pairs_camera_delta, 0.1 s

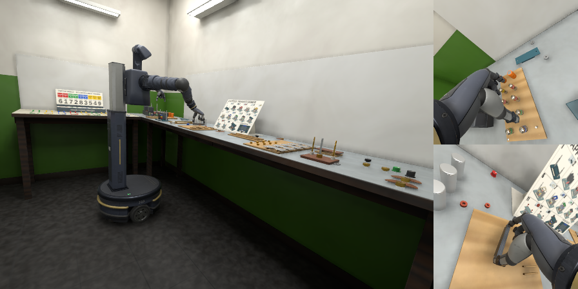R -157 -187 1741, -7 98 20, 94 0 33, 53, tips 15 1 124, 15 94 126, 6 44 63, -10 41 56, -21 41 51. L -630 -498 2247, -8 98 19, -65 9 -76, 62, tips 15 5 125, 15 -99 126, 6 -44 74, -10 -40 66, -21 -39 60. Base. Camera 1025, 8 -98 -19

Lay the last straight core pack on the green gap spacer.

R: position x=+1 y=-26 z=-5 grip=-15 thumb thumb_x=+0 thumb_y=+19 thumb_z=+0 index index_x=+1 index_y=-18 index_z=+1 middle middle_x=+0 middle_y=+1 middle_z=-1 ring ring_x=+0 ring_y=+2 ring_z=-1 little little_x=+0 little_y=+1 little_z=-1 | L: position x=+0 y=+0 z=+0 grip=-1 thumb thumb_x=+0 thumb_y=+0 thumb_z=+0 index index_x=+0 index_y=+0 index_z=+0 middle middle_x=+0 middle_y=+0 middle_z=+0 ring ring_x=+0 ring_y=+0 ring_z=+0 little little_x=+0 little_y=+0 little_z=+0 | base forward=+0 left=+0 turn_left=+0.0
